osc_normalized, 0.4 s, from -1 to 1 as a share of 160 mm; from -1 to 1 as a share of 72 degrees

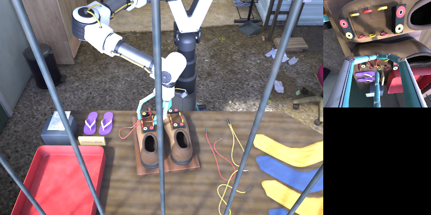R 487 -242 910, 5 -30 -95, 77 -60 23, 39, tips 0 -8 199, 8 5 200, -52 30 199. Base. Camera 1298 -305 1835, -69 8 -72, 14 99 -2

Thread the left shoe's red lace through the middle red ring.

[0.004, 0.013, 0.006, 0.000, 0.000, 0.000, 0.72, 0.000, 0.000, 0.000, -0.001, -0.006, -0.006, 0.000, 0.000, 0.000, 0.000, 0.000, 0.000]
